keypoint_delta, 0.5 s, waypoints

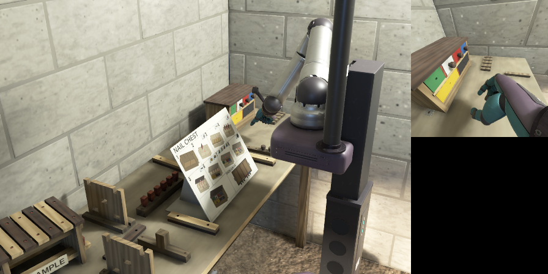R 207 826 1896, -53 77 34, 57 3 82, 20, tips 15 22 124, 15 72 125, 7 43 74, -10 40 66, -21 39 60. Base. Camera 930, -1 43 90, 100 3 0

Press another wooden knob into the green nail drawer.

R453495467623554420621553410t500499500i500500500m500500500r500500500l500500500 B500500500
